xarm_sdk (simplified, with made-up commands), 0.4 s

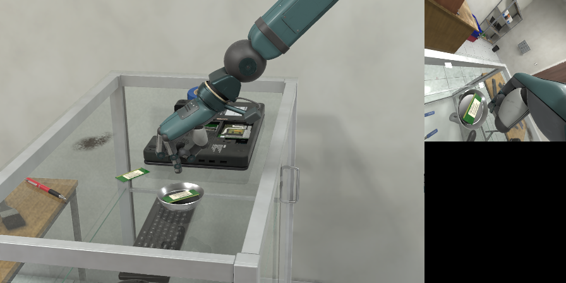R 574 306 70, 18 -10 -98, 72 69 6, 0, tips 22 44 80, 18 46 124, 6 43 75. Camera 41 1245 584, 40 -83 -39, -90 -43 -2
arm.set_servo_cartesian([574.0, 306.0, 70.1, 176.5, 11.0, 132.9])
arm.set_gripper_position(0)
arm.move_thumb(21.7, 43.6, 80.5)
arm.move_index(17.5, 45.7, 123.8)
arm.move_middle(6.2, 43.3, 74.9)

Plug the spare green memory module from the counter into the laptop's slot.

arm.set_servo_cartesian([586.2, 304.0, 78.4, 171.6, 11.3, 130.4])
arm.move_thumb(21.5, 43.6, 80.7)
arm.move_index(16.9, 48.2, 124.2)
arm.move_middle(6.5, 43.3, 75.5)
